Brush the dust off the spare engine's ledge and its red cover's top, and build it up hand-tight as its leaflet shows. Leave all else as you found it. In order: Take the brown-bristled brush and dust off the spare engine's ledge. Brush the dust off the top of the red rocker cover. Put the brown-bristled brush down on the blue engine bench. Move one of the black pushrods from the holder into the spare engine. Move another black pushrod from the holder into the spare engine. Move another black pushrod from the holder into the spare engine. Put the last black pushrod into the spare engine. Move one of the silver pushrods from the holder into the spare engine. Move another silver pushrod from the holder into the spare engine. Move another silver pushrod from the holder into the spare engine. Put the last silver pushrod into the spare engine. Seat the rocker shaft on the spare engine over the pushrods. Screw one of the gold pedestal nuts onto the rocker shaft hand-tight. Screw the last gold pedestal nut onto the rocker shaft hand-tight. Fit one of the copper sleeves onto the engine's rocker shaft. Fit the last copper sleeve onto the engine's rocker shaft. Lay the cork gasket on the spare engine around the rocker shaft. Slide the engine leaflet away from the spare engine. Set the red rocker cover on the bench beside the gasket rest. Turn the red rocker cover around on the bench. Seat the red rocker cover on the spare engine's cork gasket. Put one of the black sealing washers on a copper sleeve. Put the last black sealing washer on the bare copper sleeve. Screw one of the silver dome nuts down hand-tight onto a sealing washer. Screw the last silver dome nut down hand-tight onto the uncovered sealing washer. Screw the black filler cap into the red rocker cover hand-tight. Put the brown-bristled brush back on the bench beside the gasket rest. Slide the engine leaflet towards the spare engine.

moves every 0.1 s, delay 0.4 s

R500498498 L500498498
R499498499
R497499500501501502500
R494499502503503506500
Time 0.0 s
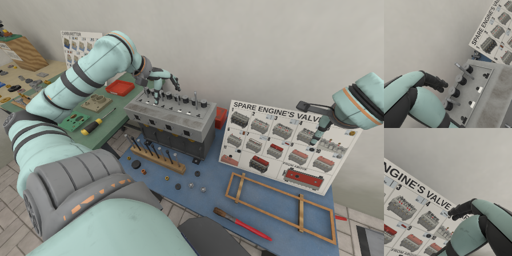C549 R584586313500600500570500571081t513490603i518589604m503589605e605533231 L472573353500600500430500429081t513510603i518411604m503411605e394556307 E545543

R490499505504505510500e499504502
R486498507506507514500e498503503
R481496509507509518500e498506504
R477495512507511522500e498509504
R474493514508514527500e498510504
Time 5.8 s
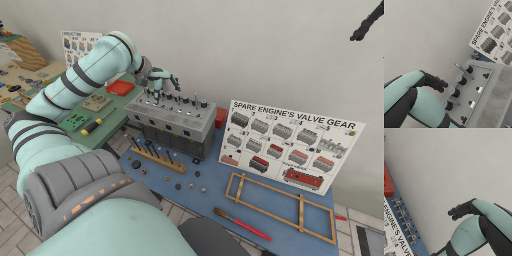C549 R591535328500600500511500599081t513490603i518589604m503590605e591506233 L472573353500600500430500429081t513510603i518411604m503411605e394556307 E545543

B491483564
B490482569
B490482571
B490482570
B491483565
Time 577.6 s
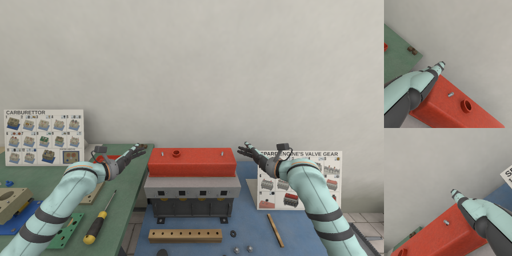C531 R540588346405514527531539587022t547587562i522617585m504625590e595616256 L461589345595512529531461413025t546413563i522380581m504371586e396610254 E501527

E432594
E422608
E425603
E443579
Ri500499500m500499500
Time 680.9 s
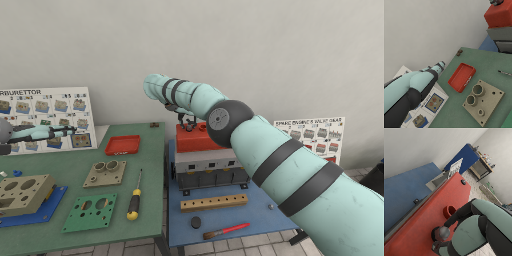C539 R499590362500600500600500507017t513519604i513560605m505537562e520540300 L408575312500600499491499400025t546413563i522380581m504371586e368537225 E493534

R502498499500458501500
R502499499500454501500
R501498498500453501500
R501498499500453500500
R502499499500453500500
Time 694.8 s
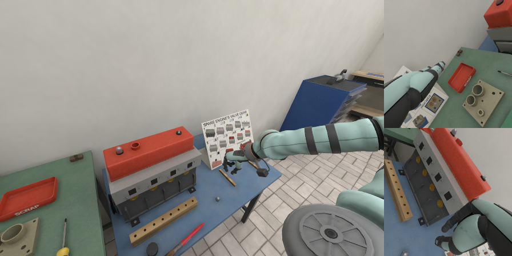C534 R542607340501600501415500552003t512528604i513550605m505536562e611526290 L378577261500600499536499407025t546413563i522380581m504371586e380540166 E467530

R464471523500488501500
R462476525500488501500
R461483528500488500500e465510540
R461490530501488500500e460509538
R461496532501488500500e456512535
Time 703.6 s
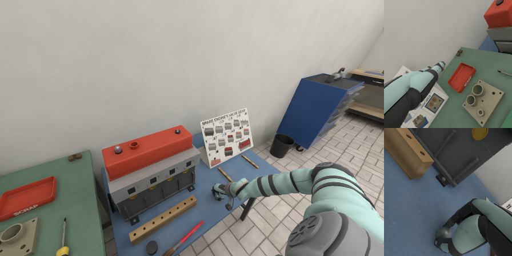C534 R542676350500600500436500577007t513526604i513554604m506537554e602579307 L378577261500600499536499407025t546413563i522380581m504371586e380540166 E466530

R500491499
R500480499
R499468499
R496458497500499500500e503463508
R492452495500494500500
R490450494500490500500
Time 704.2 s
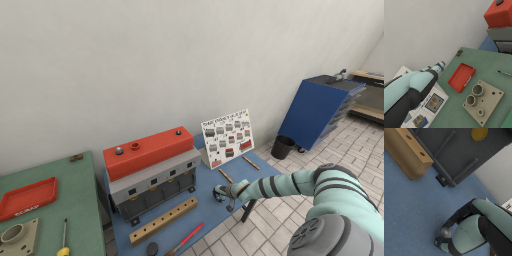C534 R543675349500600500436500577007t513526604i513554604m506537553e602578307 L378577261500600499536499407025t546413563i522380581m504371586e380540166 E466530

R489449494499488500500
R488449495499486500500
R486449496500486500500
R485449498500487500500
R484450500499487500500
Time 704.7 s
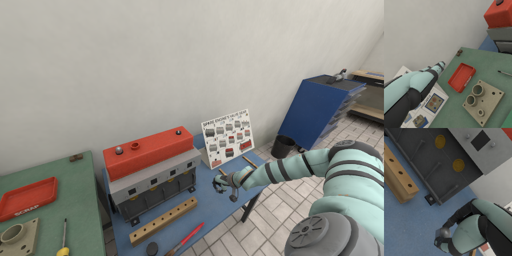C534 R539652348500600501431499572007t513526604i513554604m506537553e604557310 L378577261500600499536499407025t546413563i522380581m504371586e380540166 E466530

R483451502499486500500
R481452507499486501500
R479454513499486501500
R476458520500486501500
R473462524500486501500
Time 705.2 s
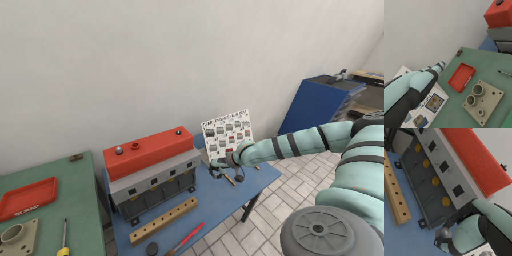C534 R532624347501600501415500553007t513526604i513554604m506537553e604537307 L378577261500600499536499407025t546413563i522380581m504371586e380540166 E466530

R471467527500487500500
R468472529500487500500
R465476528500487500500
R463479527501487500500
R462484527501487500500e453511527
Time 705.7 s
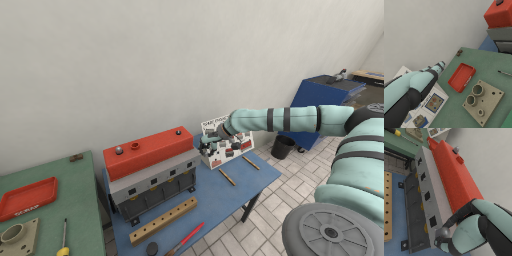C534 R519601356500600500404500528007t513526604i513554604m506537553e599536312 L378577261500600499536499407025t546413563i522380581m504371586e380540166 E466530

R463490527501488500500e448508524
R471497523501492500500
R481502516501497501500
R492502508
R500500502501500500500
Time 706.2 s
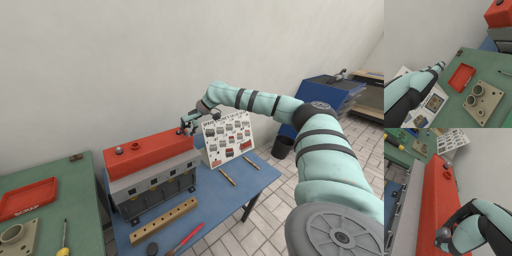C534 R500589372500600499400500502007t513526604i513554604m506537553e578543327 L378577261500600499536499407025t546413563i522380581m504371586e380540166 E466530

hold
hold
R500502500501501500500
R499506500
R500506499501501500500
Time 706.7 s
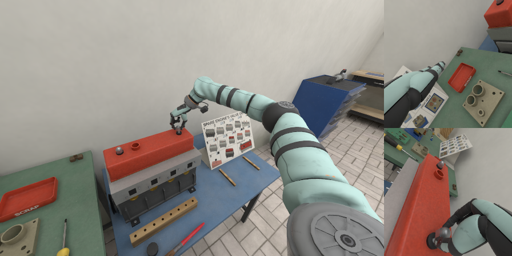C534 R490589380500600499400500493007t513526604i513554604m506537553e565546332 L379577261500600499536499407025t546413563i522380581m504371586e381540165 E466530

R501504499
Rt500511497m500500499
hold
hold
R501502500500523500500t501512496i502488496
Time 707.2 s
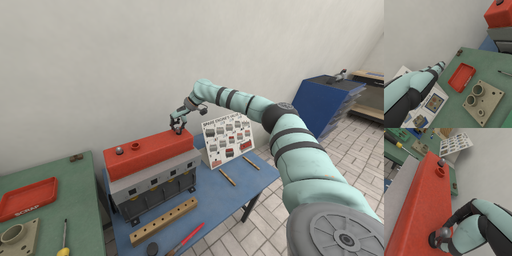C534 R490592380500600501400500494007t513526604i513554604m506537553e565547332 L379577261500600499536499407025t546413563i522380581m504371586e381540166 E466530

R502503500500546499500t501513496i502487496
R502502498500552500500
R502502498500552501500
R501502498500553501500
R501502499501554501500e481483502
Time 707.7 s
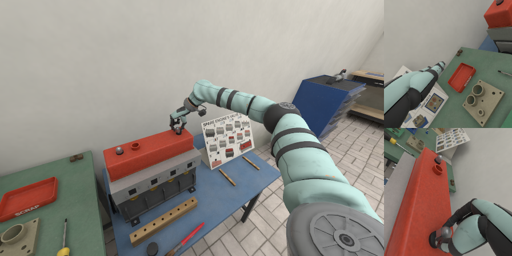C534 R490592380501600501400500509007t512527604i514554604m506537552e568546332 L379577261500600499536499407025t546413563i522380581m504371586e381540166 E466530

R500500500501554501500t505513496i501486496
R501499499501555501500
R502499499501555500500
R502500498501552499500
R501499498501534499500
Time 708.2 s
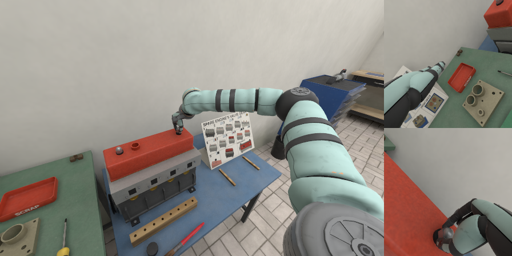C534 R490593380501600500455501589006t510527604i514554605m506537552e568534330 L378577261500600499536499407025t546413563i522380581m504371586e380540166 E466530

R501499497501512499500
hold
hold
R502500499t501509497i502487496
R502500499499497500500t500503499i501495499
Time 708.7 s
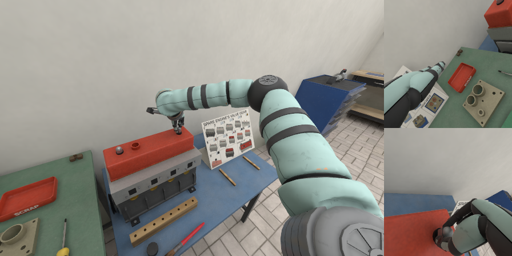C534 R490592380500600501543500591006t513528604i513555605m506537552e549529331 L379577261500600499536499407025t546413563i522380581m504371586e381539165 E466530

R502500499499477500500t499500500i500501500
R502500499499456500500t500499500i500501500e538507499
R502500499500448500500t500498500i500501500
R502499500500446500500t500497500i500501500
R502499500500446500500t499497500i500502500
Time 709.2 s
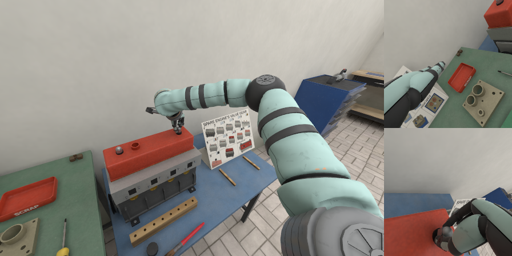C534 R490592380500600501542499591006t514528604i513556605m506537552e548529331 L379577261500600499536499407025t546413563i522380581m504371586e381539165 E466530

R502499500500447501500t499497500i500501500
R502498500500448501500
R501498501500449501500t499499501i500497500m500499509
R501499501499448501500i500498499m500499510
R501498500499448501500t500506499i501492498m500500508
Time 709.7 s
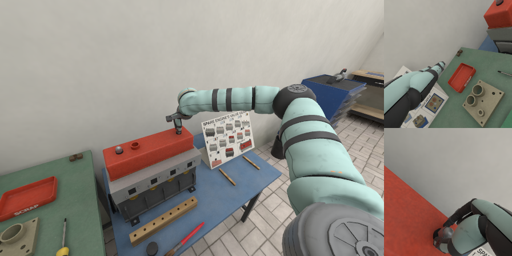C534 R490593380502600500452501587011t514525604i513559606m506537552e568534330 L379577261500600499536499407025t546413563i522380581m504371586e380539165 E466530

R500498499500464502500t500514496i501487496m500501500
Rt501520493i502482494m500500497
R500499498500516500500e508491497
R500499498500541499500t501519494i502485495m500500497
R501498498500550500500
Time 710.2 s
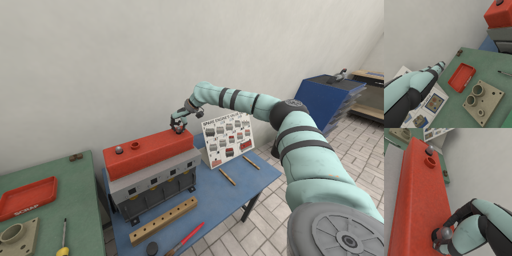C534 R490592380501600501400501507011t513523605i513556605m506536561e567545332 L379577261500600499536499407025t546413563i522380581m504371586e380539166 E466530

R500498499500551501500m500500497
R500499499500552501500t503517494
R500499499501554501500t503515495i503486495m500500498
R500499499501555500500t502513496i502487496m500500498
R500498499501555500500t502512496i502488496e462486505
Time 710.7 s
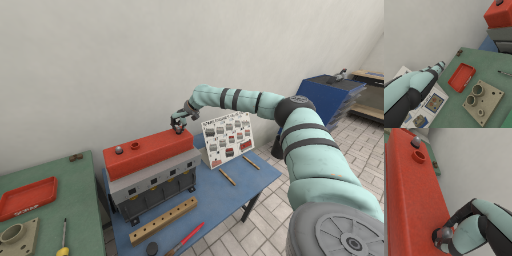C534 R490593380501600500410501544007t512526604i513553604m506537557e571539330 L379577261500600499536499407025t546413563i522380581m504371586e380539166 E466530

R500499499501554500500m500501498
R500499499501553499500t502511497i502489497
R500498498501538498500t501505499i501495499m500501500
R500498498500516499500t500499500i499500500m500499501
R501498498i500501500
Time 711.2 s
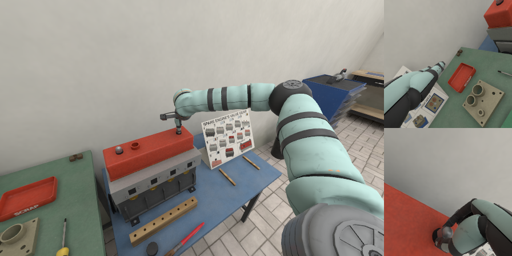C534 R490593380499600500491500600007t512526604i513554605m506537554e561530330 L379577261500600499536499407025t546413563i522380581m504371586e380540165 E466530

R502498498500500499500t501498500i500501500
Rt500498500i500501500
R501499499t500497500i500501500
Ri500501499
hold
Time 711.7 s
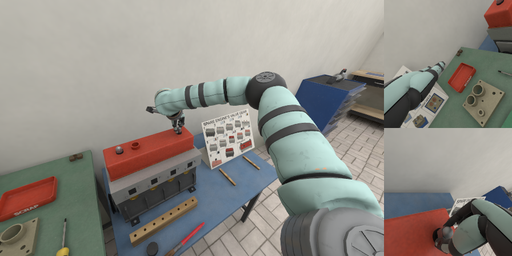C534 R490592380499600501544500590009t512525604i513556605m506537554e547527331 L379577261500600499536499407025t546413563i522380581m504371586e381539165 E466530

hold
hold
R501499499500484500500
R501499499500461500500t500498500m500500502
R502498499500449500500
R503498500500446500500m500500502e541510496
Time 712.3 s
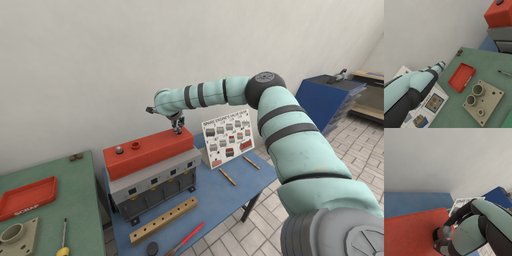C534 R490592380500600501544499590013t512522604i513558604m506537554e547527331 L379577261500600499536499407025t546413563i522380581m504371586e381539165 E466530

R502499500499445501500i500499501
R501499499499445501500m500500501
R501499500500446501500t501499500m500500503
R501497501500448501500m499500506
R501498501500448501500t501504501i500496500
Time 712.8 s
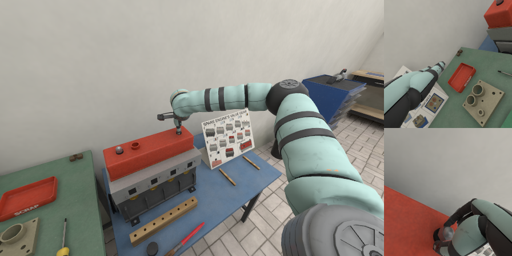C534 R490593380501600500477500597015t512521604i513559604m506536556e564532330 L379577261500600499536499407025t546413563i522380581m504371586e381539165 E466530

R501498500500447501500
R500498499500460502500
R500498499500482502500t500504499i500495499
R500498499500510500500t501512496i502489496m500500498
R501498499500536499500t500503499i500499500m500500501
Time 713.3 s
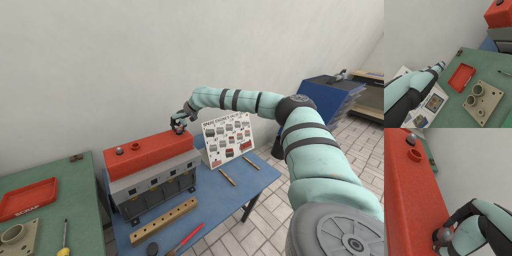C534 R490593380502600501405502531014t513520604i513557605m505536561e570541331 L378577261500600499536499407025t546413563i522380581m504371586e380540166 E466530

R501498498500550500500t500503500m500500501e516473492 Le499502503
R501498498500552501500t500503500i499501501
R500498498500552501500
R500498499501553501500
R500498500501554500500t501503499i500497499
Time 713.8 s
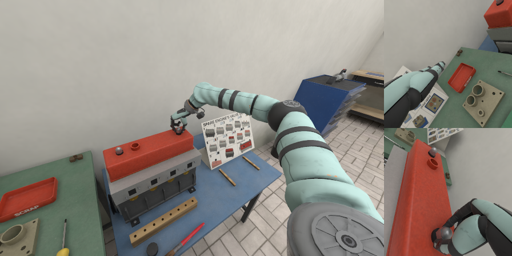C534 R490594380501600501402501521009t513523604i514553605m505536561e569543331 L379577261500600499536499407025t546413563i522380581m504371586e381540165 E466530

R501498501501555500500t500501500
R502498500501555500500t500499500i499496499e455486504
R502498499501554499500t500499500
R502497499501542498500i500495499
R502497498501520499500
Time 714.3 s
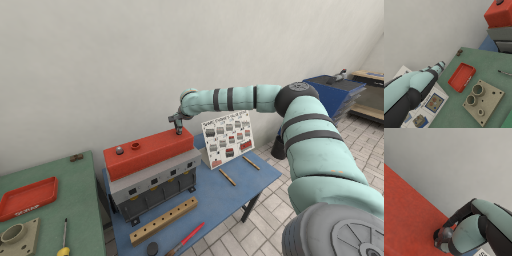C534 R490593380500600499466501594008t513526604i513556606m505536563e566531330 L379577261500600499536499407025t546413563i522380581m504371586e381540166 E466530

R502498498501505499500
Ri500494498
hold
Rt499501500i500494498
Ri501493499
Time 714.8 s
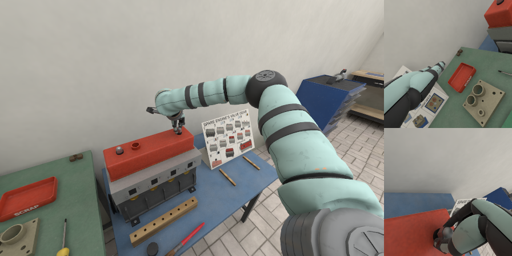C534 R491593380499600500544500590009t513524604i512556606m505536563e548526330 L379577261500600499536499407025t546413563i522380581m504371586e381539165 E466530

Rt499496500i500500499
R501498498t499495500
R501498499500488500500t499494500i500501499
R501498499499465500500t500498500i500501499
R501498499499451500500
R502499500500447500500i500501500
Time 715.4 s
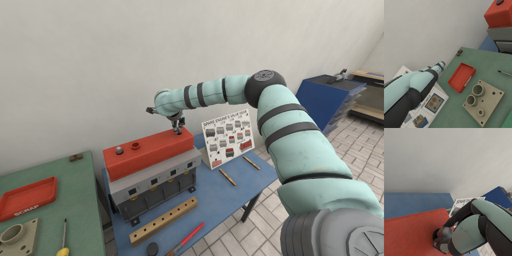C534 R490593380500600501544499590010t513523605i513555606m505536563e546526330 L379577261500600499536499407025t546413563i522380581m504371586e381539165 E466530

R502499500500446500500i500501501e537511495
R502499500500445501500i500502501
R501499500500446501500
R501498501500448500500
R501498501499448500500t500506500i500496500
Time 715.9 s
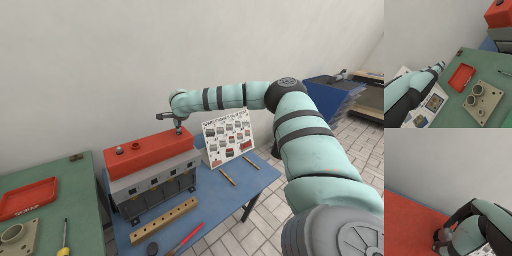C534 R490593380501600500481500598015t513519605i513557604m505536563e562531330 L379577261500600499536499407025t546413563i522380581m504371586e381539166 E466530

R501498500499446501500
R500498499499456502500i500495500
R499498499499478502500t500504499i500497499m500500499
R500499499500504501500t500511496i501491497m500500498
R500499498500531500500t501519494i502485495m500500497
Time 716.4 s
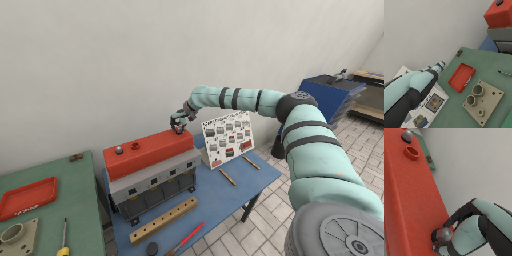C534 R490593380502600501406502535015t513520605i513559605m505536563e570539330 L379577261500600499536499407025t546413563i522380581m504371586e381539166 E466530

R500498498500547500500e516473492 Le499501502
R500497498500550501500t502520494i502485495m500500497
R499498498500550501500t504519494
R499498498500551500500t505520493i503484494m500500497
R499497499501552500500t506518494i503485495
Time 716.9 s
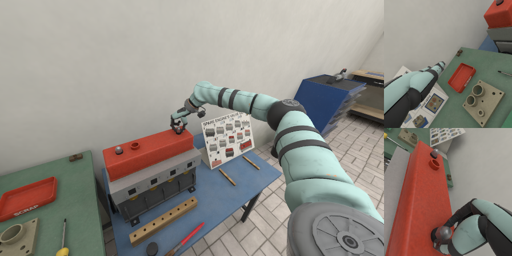C534 R490593380501600501402501518009t513523604i513553604m505536561e569543331 L379577261500600499536499407025t546413563i522380581m504371586e381539165 E466530

R499498499501553500500t505515495i502486495m500500497
R499497499501554500500t505514496i501487496
R499497499501554499500t505513496i501488496m500500498e451487502
R499497499501549499500t503509498i501492498
R499497499501529499500t501503499i501497499m500500501
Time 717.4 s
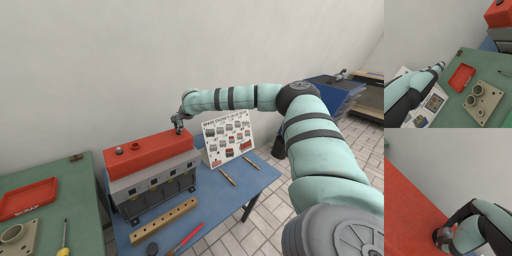C534 R490593380500600499459501591007t511526604i514553605m505537557e566530329 L379577261500600499536499407025t546413563i522380581m504371586e380540166 E466530

R500497498501510499500t499499500i501500500
Rt499498500i500501500
Rt499498500i500501500
R501498499t500497500i500501500
Rt500497500i500502500
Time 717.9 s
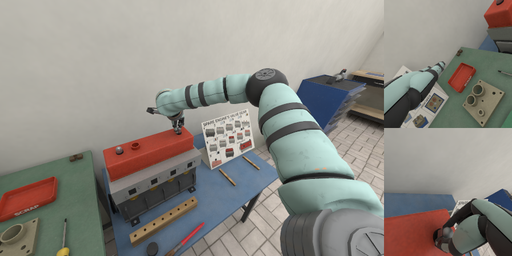C534 R490593380499600500543500590007t512526604i513554605m505536555e546525330 L379577261500600499536499407025t546413563i522380581m504371586e381539165 E466530

Ri500501499
hold
hold
R502499500500495500500
R502499500500475500500t500498500m500500501
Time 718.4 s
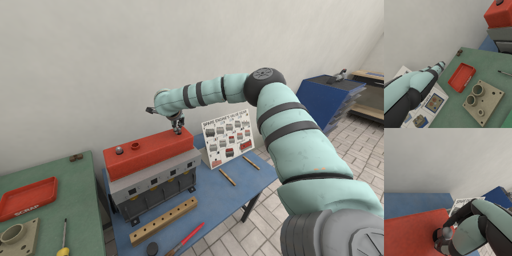C534 R490593380500600501545499590012t511523604i513557605m505537556e545525330 L379577261500600499536499407025t546413563i522380581m504371586e381539165 E466530

R501499499499455500500t501498500i500500501m500500504
R502499499499447500500i500501501m500500505
R503499499500446500500m500500502
R502498500500447501500t501499500m500500502e531511496
R501498500499447501500m500500502
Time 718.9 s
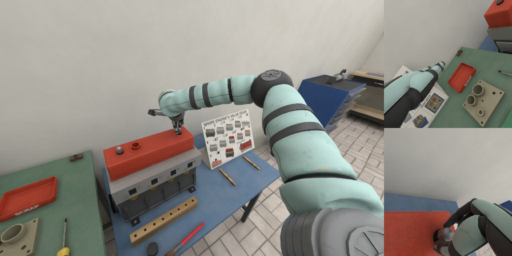C534 R490593380501600500520500598014t511521604i513558604m505536556e550526330 L379577261500600499536499407025t546413563i522380581m504371586e381539165 E466530

R501498500500448501500e515525502
R501498500500449501500t501502500i500498500
R501499501499448501500t501504500i500495500
R500498500499448501500
R500498498500466502500t500503501
